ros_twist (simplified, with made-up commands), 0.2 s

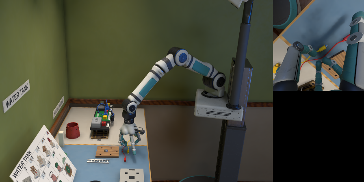R 527 410 42, 0 0 -100, 98 22 0, 23, tips 0 -20 133, 112 -37 129, 11 16 132, -11 16 133, -113 -36 129. Base. Camera 165 1856 902, 21 -92 -33, -97 -23 3

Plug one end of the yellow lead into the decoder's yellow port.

twist: {linear: {x: 0.009, y: 0.051, z: -0.103}, angular: {x: 0.03, y: 0.00, z: -0.04}}
gripper: {position: 0.024}
thumb: {thumb_x: 0.000, thumb_y: 0.000, thumb_z: 0.000}
index: {index_x: 0.000, index_y: 0.000, index_z: 0.000}
middle: {middle_x: 0.000, middle_y: 0.000, middle_z: 0.000}
ring: {ring_x: 0.000, ring_y: 0.000, ring_z: 0.000}
little: {little_x: 0.000, little_y: 0.000, little_z: 0.000}
cmd_vel: {linear: {x: 0.000, y: 0.000}, angular: {z: 0.00}}
